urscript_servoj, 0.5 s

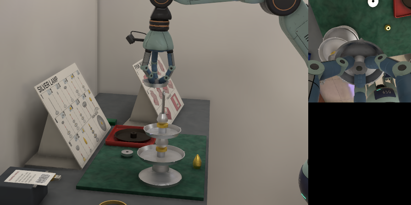R joints -9 25 64 -1 82 140, 554 82 304, 1 0 -100, -66 -75 -1, 16, tips 0 -17 145, 14 9 145, -13 8 145. Torso joints 270. Base. Camera 406 1402 601, 11 -96 -27, -99 -12 4
servoj([-0.1534, 0.4354, 1.1137, -0.0223, 1.4378, 2.4465])
rq_move(226)
set_thumb([0.000, -0.017, 0.145])
set_index([0.014, 0.009, 0.145])
set_middle([-0.013, 0.008, 0.145])
set_torso([0.270])
set_base([0.000, 0.000, 0.0000])

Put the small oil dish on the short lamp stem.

servoj([-0.3051, 0.3862, 1.1531, -0.0405, 1.4555, 2.5987])
rq_move(219)
set_thumb([0.000, 0.011, 0.127])
set_index([-0.017, -0.012, 0.119])
set_middle([0.018, -0.013, 0.118])
